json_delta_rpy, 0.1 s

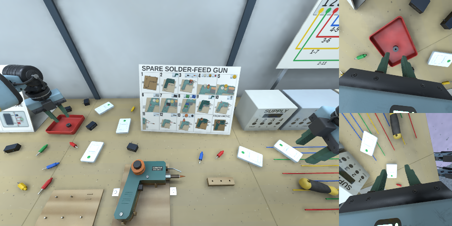R 383 -395 164, 0 0 -100, -97 25 0, 50. L 600 494 73, 1 0 -100, 71 -70 1, 32. Base. Head 0 45. Camera 201 0 498, 71 0 -71, 0 -100 0

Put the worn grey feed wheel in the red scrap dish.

{"left": {"position": {"x": -6.3, "y": -7.9, "z": 20.9}}}
